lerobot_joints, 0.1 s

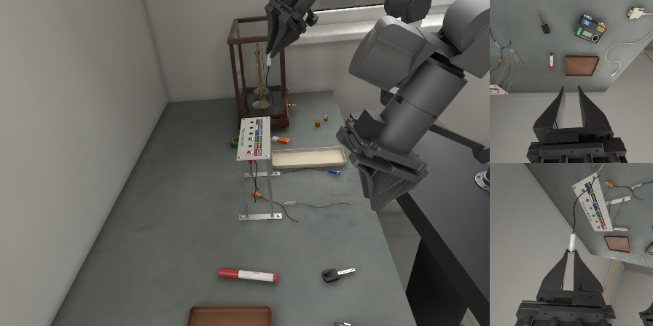R joints 17 4 64 65 92 -34, 448 -211 1177, 71 19 -68, -59 69 -42, 12. L joints 15 -4 84 71 97 13, 367 230 1090, 50 0 -87, 0 100 -1, 25. Camera 554 592 1445, -1 -81 -58, -99 9 -11
{"right_j1.pos": 17.2, "right_j2.pos": 3.9, "right_j3.pos": 64.4, "right_j4.pos": 64.7, "right_j5.pos": 91.9, "right_j6.pos": -33.5, "right_grip.pos": 16, "left_j1.pos": 14.9, "left_j2.pos": -3.8, "left_j3.pos": 84.0, "left_j4.pos": 70.7, "left_j5.pos": 97.1, "left_j6.pos": 13.3, "left_grip.pos": 33}

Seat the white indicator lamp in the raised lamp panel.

{"right_j1.pos": 14.5, "right_j2.pos": 5.7, "right_j3.pos": 61.4, "right_j4.pos": 63.1, "right_j5.pos": 90.0, "right_j6.pos": -27.8, "right_grip.pos": 12, "left_j1.pos": 14.9, "left_j2.pos": -3.8, "left_j3.pos": 84.0, "left_j4.pos": 70.7, "left_j5.pos": 97.1, "left_j6.pos": 13.3, "left_grip.pos": 33}
